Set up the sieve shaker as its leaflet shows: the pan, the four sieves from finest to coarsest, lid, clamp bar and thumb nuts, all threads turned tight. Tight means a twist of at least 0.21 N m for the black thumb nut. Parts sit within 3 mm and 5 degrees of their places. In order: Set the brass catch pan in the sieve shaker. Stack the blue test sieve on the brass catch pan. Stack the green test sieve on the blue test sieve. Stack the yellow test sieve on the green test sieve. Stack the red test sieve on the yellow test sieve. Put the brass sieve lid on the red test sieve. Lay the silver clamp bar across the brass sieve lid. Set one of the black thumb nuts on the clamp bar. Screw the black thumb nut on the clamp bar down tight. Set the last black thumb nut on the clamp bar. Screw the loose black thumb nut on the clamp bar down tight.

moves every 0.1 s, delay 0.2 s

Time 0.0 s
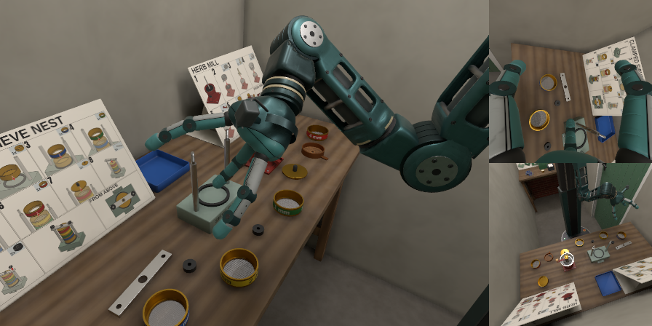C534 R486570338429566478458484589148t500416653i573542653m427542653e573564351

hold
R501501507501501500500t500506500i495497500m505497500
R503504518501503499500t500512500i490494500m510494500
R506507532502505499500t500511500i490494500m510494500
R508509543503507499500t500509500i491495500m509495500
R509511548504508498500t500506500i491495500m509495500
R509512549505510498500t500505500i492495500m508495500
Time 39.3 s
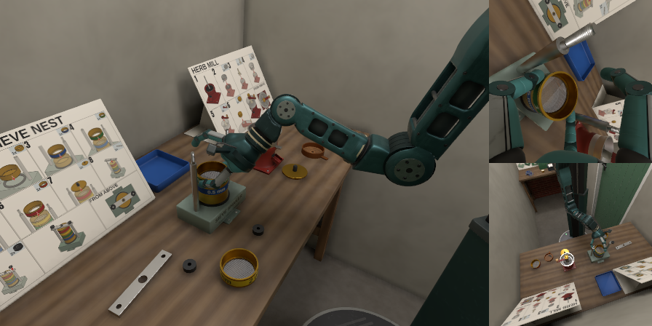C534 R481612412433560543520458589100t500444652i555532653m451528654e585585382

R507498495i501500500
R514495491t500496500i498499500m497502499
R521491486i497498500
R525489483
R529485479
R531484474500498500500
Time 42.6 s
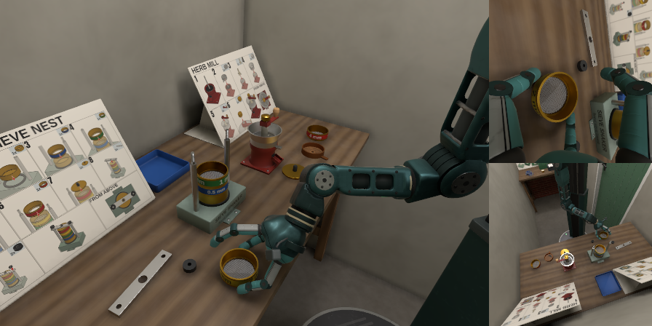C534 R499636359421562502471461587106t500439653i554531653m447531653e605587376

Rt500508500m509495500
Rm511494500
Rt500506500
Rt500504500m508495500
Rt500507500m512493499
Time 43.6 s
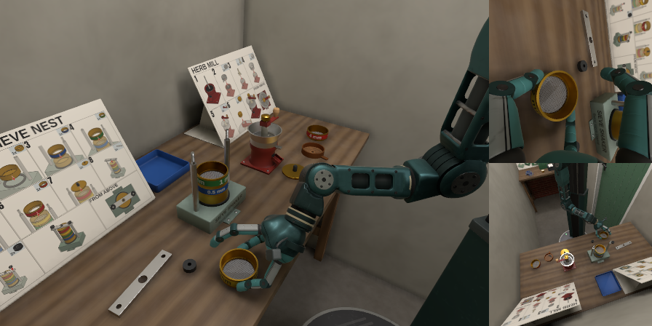C534 R499636359421562501470461587096t500444652i554531653m455526653e605587376

hold
R500489501500501500500
R500477503
R500468511500504500500
R500464520500507501500
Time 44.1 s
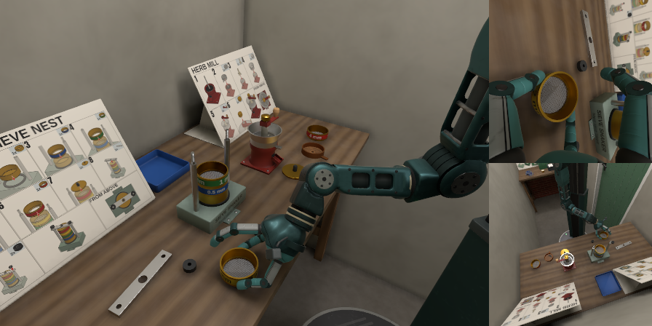C534 R499634359421562501471461587096t500446652i554531653m454527653e605587376

R499466529500511501500
R499470535500514500500
R498471539500515500500
R498472539500515500500
R498473539500515500500
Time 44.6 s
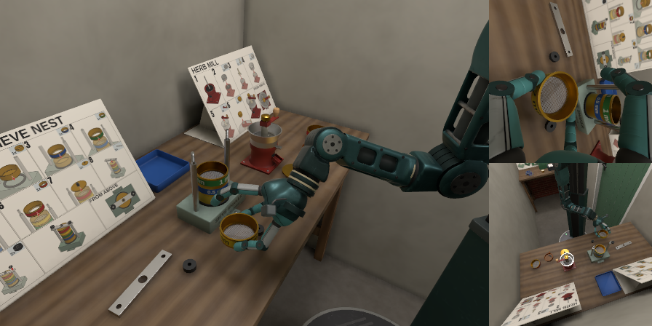C534 R499617371422561513484461591096t500446652i554531653m454527653e605587376

R499474539501515500500
R498475538501515500500
R498478536500514500500
R497488530500510500500
R496497522500506500500
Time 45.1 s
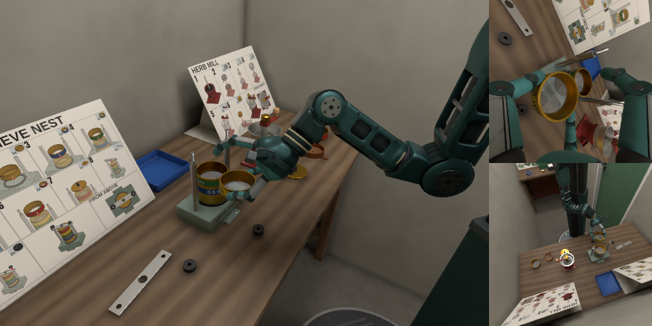C534 R497602393429562534510461591096t500446652i554531653m454527653e599587377

R497501511500503500500
R499500503
hold
R501500499501500500500
hold
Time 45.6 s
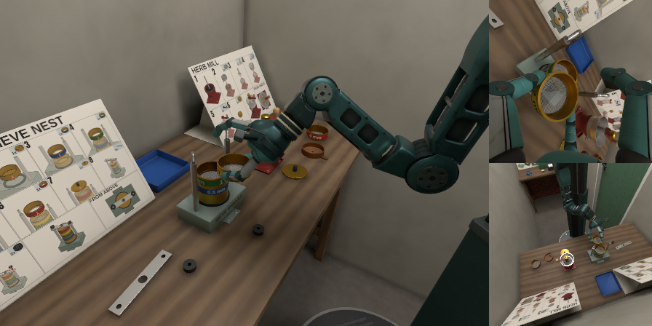C534 R495600403433562541519461590096t500446652i554531653m454527653e594586378

R500500500
hold
hold
hold
R491500506
R481501512
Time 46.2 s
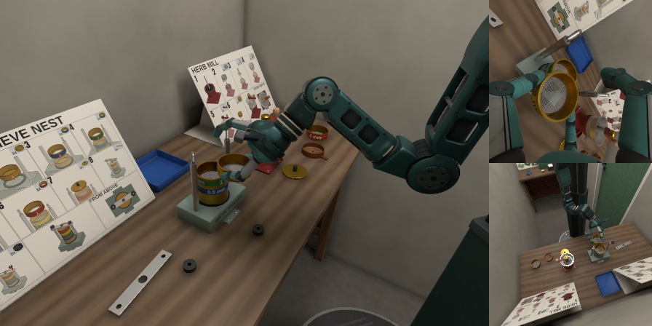C534 R495600403433561542519460590096t500446652i554531653m454527653e594586378

R474502517
R473503518
R477504516501500500500
R484504511
R492504506
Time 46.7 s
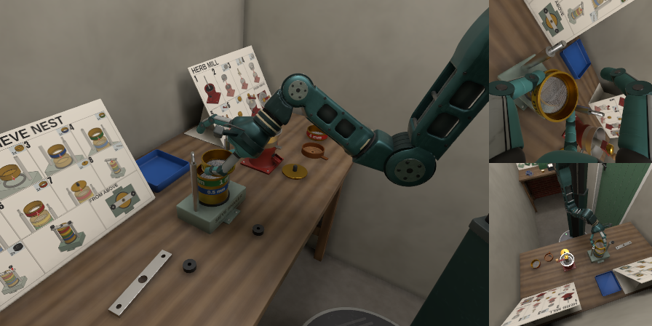C534 R484601410433561542519460590096t500446651i554531653m454527653e585585382

R497503502
hold
hold
R500500500
hold
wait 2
